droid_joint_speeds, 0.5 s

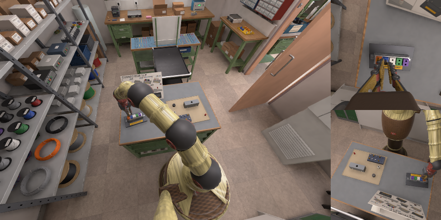R joints -33 47 25 63 0 46 18, 634 392 129, -1 -1 -100, 26 -97 1, 10. Torso joints 411. Base. Camera 48 183 1027, 52 -12 -85, -22 -98 1

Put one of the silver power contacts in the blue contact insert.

[0.00, 0.01, 0.00, 0.00, 0.00, -0.01, 0.00, 0.96, 0.000, 0.000, 0.000, 0.000]
